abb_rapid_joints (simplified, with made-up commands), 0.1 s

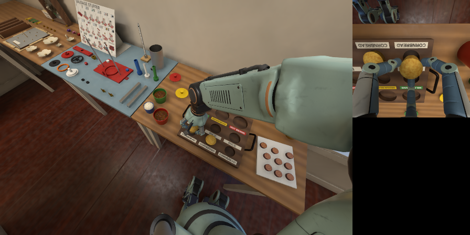R joints -44 14 116 -10 44 -8, 284 289 81, -1 0 -100, 51 86 -1, 48, tips 0 -32 146, 28 16 146, -27 16 146. Torso joints 203. Base. Camera 33 242 613, 42 24 -88, 50 -87 0
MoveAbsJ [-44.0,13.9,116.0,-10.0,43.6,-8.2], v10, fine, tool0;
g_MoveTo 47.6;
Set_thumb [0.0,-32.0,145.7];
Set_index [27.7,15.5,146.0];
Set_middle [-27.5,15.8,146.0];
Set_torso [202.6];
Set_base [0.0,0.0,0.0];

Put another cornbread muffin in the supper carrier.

MoveAbsJ [-43.8,14.3,116.2,-10.0,43.0,-8.4], v20, fine, tool0;
g_MoveTo 32.6;
Set_thumb [0.0,-29.5,145.1];
Set_index [23.8,13.6,145.0];
Set_middle [-23.5,13.8,145.1];
Set_base [-0.2,-0.2,0.0];
